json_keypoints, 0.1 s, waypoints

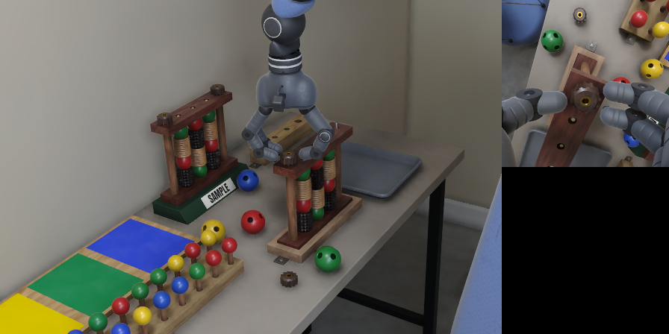R 587 16 208, 0 1 -100, 89 45 0, 37, tips 0 -31 158, 15 29 160, -15 29 160. Base. Camera -247 945 840, 63 -62 -46, -73 -68 -7
{"arm": {"points": [587.1, 15.4, 327.7, 561.7, 3.3, 207.5, 612.7, 29.1, 207.8], "thumb": [0.0, -30.9, 158.4], "index": [15.2, 28.7, 159.8], "middle": [-15.2, 28.9, 159.9]}, "base": [0.0, 0.0, 0.000]}

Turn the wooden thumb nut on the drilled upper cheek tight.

{"arm": {"points": [587.0, 15.8, 331.7, 563.2, 0.7, 211.6, 611.2, 31.7, 211.8], "thumb": [0.0, -30.8, 157.9], "index": [15.2, 29.1, 160.3], "middle": [-15.2, 29.3, 159.8]}, "base": [-0.5, 0.7, 0.001]}
